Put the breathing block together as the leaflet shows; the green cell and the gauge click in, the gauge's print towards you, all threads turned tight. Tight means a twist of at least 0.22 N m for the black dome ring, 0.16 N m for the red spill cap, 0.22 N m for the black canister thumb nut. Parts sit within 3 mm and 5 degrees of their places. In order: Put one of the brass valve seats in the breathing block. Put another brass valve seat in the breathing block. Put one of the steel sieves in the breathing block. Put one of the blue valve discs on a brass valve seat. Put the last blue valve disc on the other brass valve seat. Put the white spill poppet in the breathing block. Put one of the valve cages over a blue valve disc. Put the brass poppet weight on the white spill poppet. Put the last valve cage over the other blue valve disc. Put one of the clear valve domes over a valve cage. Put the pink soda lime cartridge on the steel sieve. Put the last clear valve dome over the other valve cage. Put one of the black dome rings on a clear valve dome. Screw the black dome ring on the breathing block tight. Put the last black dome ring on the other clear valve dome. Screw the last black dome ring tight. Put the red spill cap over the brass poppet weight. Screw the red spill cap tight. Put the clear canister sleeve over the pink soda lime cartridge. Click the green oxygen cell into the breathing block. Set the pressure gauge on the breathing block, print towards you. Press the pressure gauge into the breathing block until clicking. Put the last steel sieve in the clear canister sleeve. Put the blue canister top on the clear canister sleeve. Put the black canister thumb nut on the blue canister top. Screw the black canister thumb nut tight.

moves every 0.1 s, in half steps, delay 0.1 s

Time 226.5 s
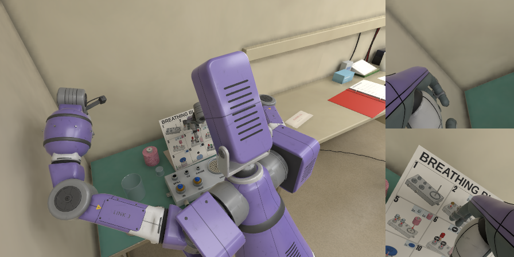C537 R490674468501600500466500594096t516488623i523605625m506603625r490540566e572634459 L392622412500600500564500423012t517472606i517434608m506457574r490459566e419611329

Rt499499500 B502496490
B506489473
B510482454
B513477441
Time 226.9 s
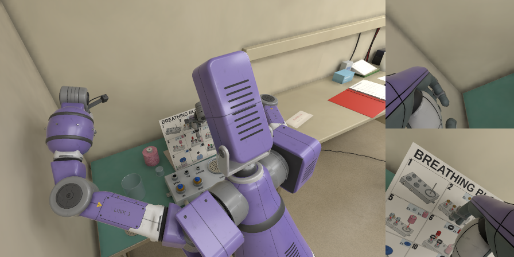C537 R494674470501600500469500595096t515487623i524605625m506606625r490540566e577634459 L394622417500600501562501421012t517472606i517434608m506457574r490459566e420611334

B514474436
B513476440
B511481451
B507488467
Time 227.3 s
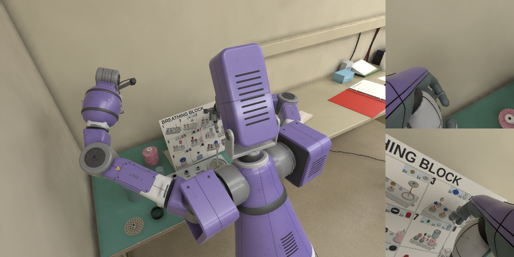C537 R522674487500600500485500599096t515488623i524605625m506607625r490540566e601634462 L415622452500600500547500412012t517472606i517434608m506457574r490459566e425611365

hold
hold
hold
hold
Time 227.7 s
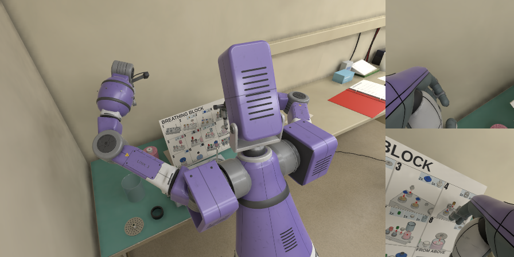C537 R532674491500600500491500600096t515488623i524605625m506607625r490540566e609634461 L423622462500600500542500409012t517472606i517434608m506457574r490459566e428611375

hold
hold
hold
hold
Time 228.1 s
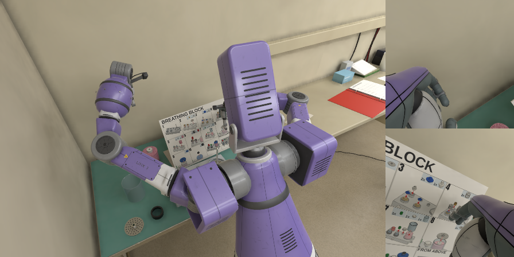C537 R531674491500600500491500600096t515488623i524605625m506607625r490540566e609634461 L423622462500600500542500409012t517472606i517434608m506457574r490459566e428611375

R516510498500508500500t500506501i500496500m500496500
R536522495500516500500t500511501i500490500m500490500
R558536491500526500500t500515501i500490500m500488500
R568542487500532500500i500493499m500488500
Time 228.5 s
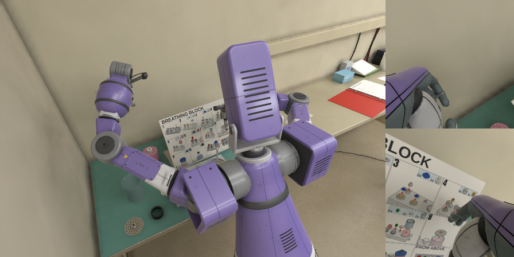C537 R534676490500600500496500600093t515492624i523599626m506602625r490540566e611635460 L422622462500600500542500409012t517472606i517434608m506457574r490459566e428611375

R574544487500534500500i500492499m500488500
R576546488500536500500i500488500m500488500
R576546488500536500500t500501498i500488500m500488500
R578548488500536498500t500507499i500488500m500488500
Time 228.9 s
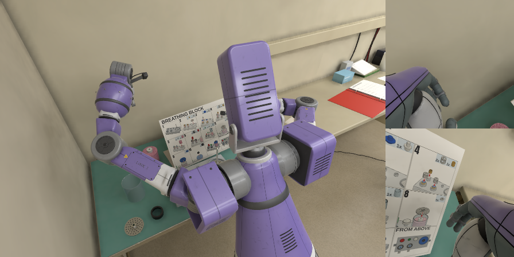C537 R549685488500600500519500598066t515504625i523586625m506586625r490540566e620639456 L423622462500600500542500409012t517472606i517434608m506457574r490459566e428611375

R576546486500534498500t500512500i500488500m500488500e540506475
R574546487500534500500t500512500i500488500m500488500
R578546488500536500500t500512500i500495500m500495500
R576546488500536500500t500510500i500496500m500496500
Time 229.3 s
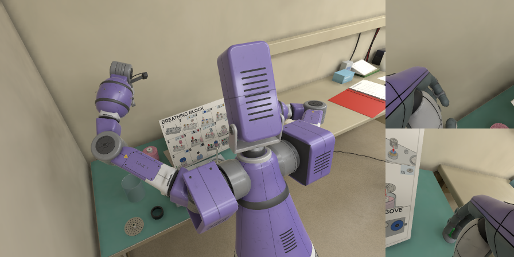C537 R565695486500600500543500590040t515515624i523570625m506570625r490540566e628641451 L423622462500600500542500409012t517472606i517434608m506457574r490459566e428611375

R574546489500534498500t500499500i500499500m500499500
R570546489500534498500t500502499i500496499m500496499r500500499
R552542491500526500500t500502500i500499500m500499500r500500501
R528536495500518500500t500505500r500500501
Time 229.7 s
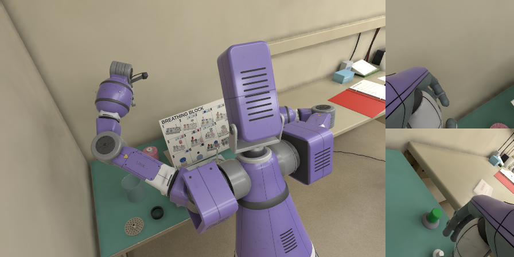C537 R580704483500600500564500577030t515521624i523566625m506566625r490540566e635643445 L423622462500600500542500409012t517472606i517434608m506457574r490459566e428611375

R512524498
Rt500501500
R500500500500500500500t500505499i500497499m500498499r500500498
Rt500500501i500499500m501500500r500500499
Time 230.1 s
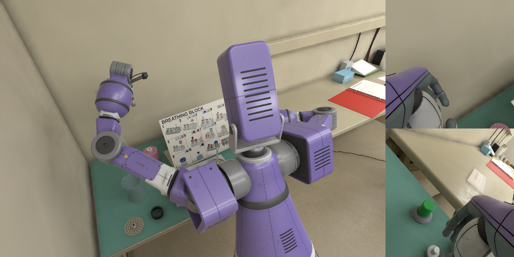C537 R584709483500600500570500571026t515525624i524566625m506566625r490540566e636645444 L423622462500600500542500409012t517472606i517434608m506457574r490459566e428611375

R500502500t500504500i500498500m500498500
R500512502t500500501i500502501m500501501r500500501
R500522502i500502500
R500532502t500499500
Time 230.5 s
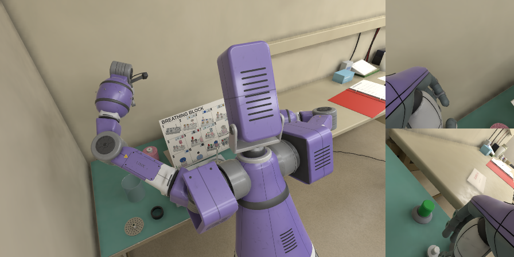C537 R584710483500600500570500571021t515528624i524564625m506565625r490540565e636645444 L423622462500600500542500409012t517472606i517434608m506457574r490459566e428611375

R500538502500502500500m500501500
R500536502
R500528502
R500516500
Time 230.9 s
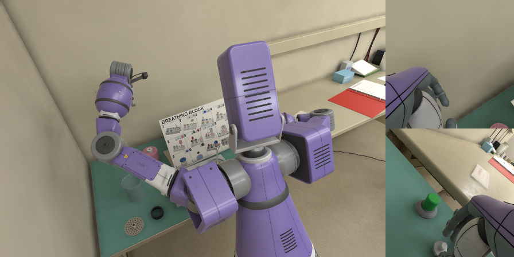C537 R584717483500600500571500570024t515527624i524566625m506566626r490540566e635648445 L423622462500600500542500409012t517472606i517434608m506457574r490459566e428611375

hold
hold
Rt500503500i500498500m500497500
Rt500505500i500495500m500494500
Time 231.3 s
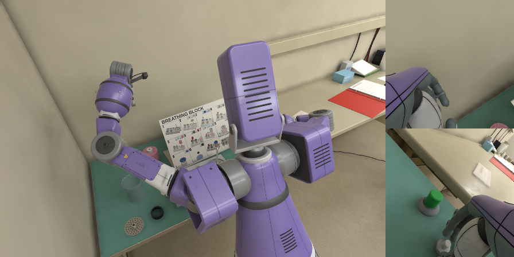C537 R584719483500600500571500571024t515527624i524566625m506566626r490540566e634649445 L423622462500600500542500409012t517472606i517434608m506457574r490459566e428611375

Rt500505500
Rt500504500i500495500m500494500
Rt500504500i500495500m500494500
Rt500504500i500495500m500494500
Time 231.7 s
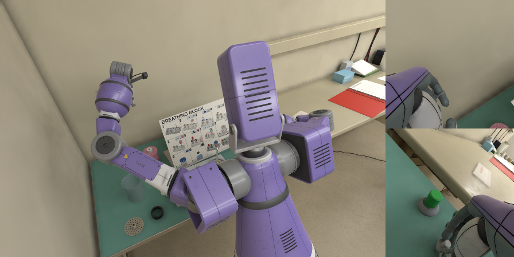C537 R584719483500600500571500571012t515533624i524560625m506559626r490540566e634648445 L423622462500600500542500409012t517472606i517434608m506457574r490459566e428611375

Rt500504500i500495500m500494500
Ri500495500m500494500
Rt500503499i500499499m500498499
Rt501508497i499498498m500498497r500500498
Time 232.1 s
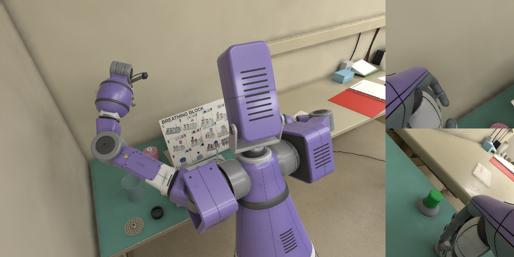C537 R584719483500600500571500570005t515535625i524556626m506553627r490540566e635648445 L423622462500600500542500409012t517472606i517434608m506457574r490459566e428611375

Rt501512496i499496498m500497497r500500497
Ri499495498m500495497r500500497
R500496500500498500500i499494498r500500497
R498478500500492500500m499495498r500500497e506484498
